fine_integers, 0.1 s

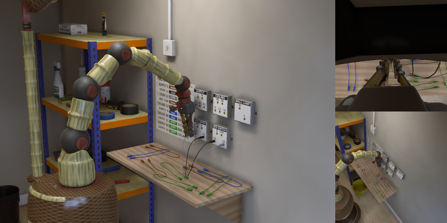R 676 -188 174, 18 -6 -98, -34 -94 0, 10. Base. Camera -1266 -1382 854, 80 55 -24, 57 -82 0
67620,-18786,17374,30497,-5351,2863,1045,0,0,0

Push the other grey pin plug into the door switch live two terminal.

67770,-18870,17823,30449,-5358,3065,45,-3,0,-1
